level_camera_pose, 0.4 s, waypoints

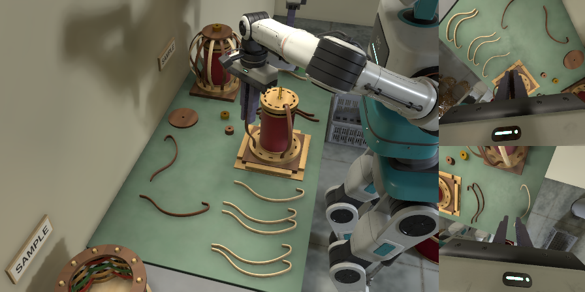R 242 780 1417, -5 99 -16, 13 16 98, 21. L 73 738 913, -3 100 -4, -70 1 72, 11. Base. Camera 958, 0 68 73, 100 1 0
R561695604495599484513516598021 L518684478497600496430501572011 B500500500

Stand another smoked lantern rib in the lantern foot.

R563717615499600498541502591021 L518693478497600497431500572000
